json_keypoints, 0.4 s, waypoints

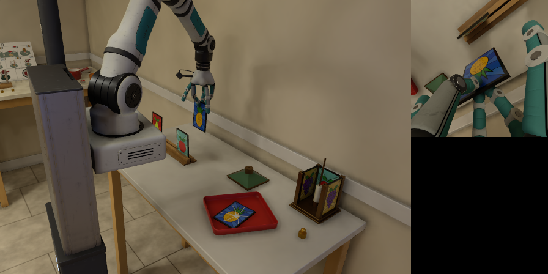R 505 301 1123, -3 0 -100, 99 12 -3, 2, tips 0 -7 147, 90 -29 145, 6 8 147, -6 8 146, -89 -29 145. Base. Camera -176 -884 1591, 47 78 -42, 87 -50 4
{"arm": {"points": [509.1, 300.9, 1242.7, 494.5, 299.7, 1123.1, 516.4, 302.5, 1122.4], "thumb": [0.0, -7.0, 146.5], "index": [90.0, -29.2, 145.1], "middle": [5.5, 8.0, 147.0], "ring": [-6.3, 8.1, 146.3], "little": [-88.6, -29.1, 144.7]}, "base": [0.0, 0.0, 0.000]}

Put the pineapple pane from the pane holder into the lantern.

{"arm": {"points": [563.4, 146.5, 1272.5, 548.4, 145.0, 1152.7, 574.8, 148.3, 1152.3], "thumb": [0.0, 14.4, 131.3], "index": [89.7, -29.0, 145.2], "middle": [-6.6, -8.6, 133.0], "ring": [5.1, -7.3, 134.1], "little": [-88.7, -29.3, 144.6]}, "base": [-0.2, 0.1, 0.000]}
